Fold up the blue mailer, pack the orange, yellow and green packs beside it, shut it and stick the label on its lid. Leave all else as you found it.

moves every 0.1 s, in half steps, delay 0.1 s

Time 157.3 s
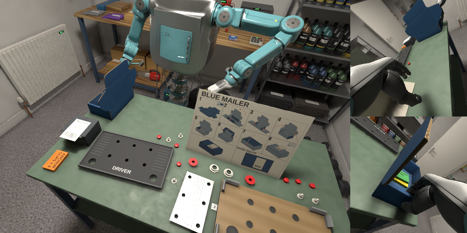C545 R428665478494599492442490419014t514531624i521559625m504563625e431639571 L556647428485599493589517543062t515492624i521415626m503415626e635563472

R498454499500488500500t501484500i500518500m500514500 L564500490500492500500
R500450500500488500500t501483500i500518500m500515500 L559498492500494500500
R491438500504484502500t501482500i500518500m500517500 L556500497500496500500
R478420499507480503500t500484500i500516500m500517500 L550500497499496502500
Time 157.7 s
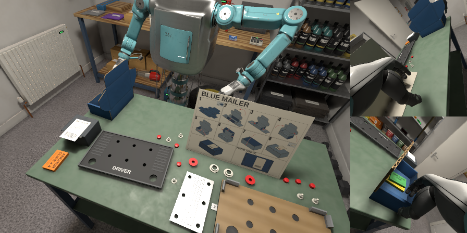C545 R427654478494599492450490414055t515512625i521582626m504582625e426637568 L569647427485599492586517548062t515492624i521415626m503415626e638561480

R459412499512478508500m500510500 L532502497
R444414498518480513500 L513502500
R454438499516486509500
R478472499 L500500500
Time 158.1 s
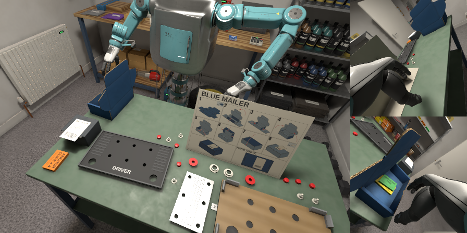C545 R418637478488599501463496407075t515501625i521592626m504592625e413630558 L573647426485598491586518548062t515492624i521415626m503415626e640561483

R496494500
hold
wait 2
R500500500 B499498502
B498494506
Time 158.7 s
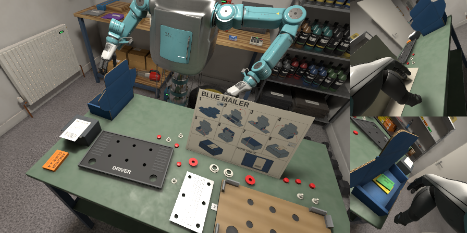C545 R417636478488599501464497407076t515501625i521592626m504592625e412629557 L573647426485598491586518548062t515492624i521415626m503415626e639561484

B497489511
B496484516
B495480522
B494475527
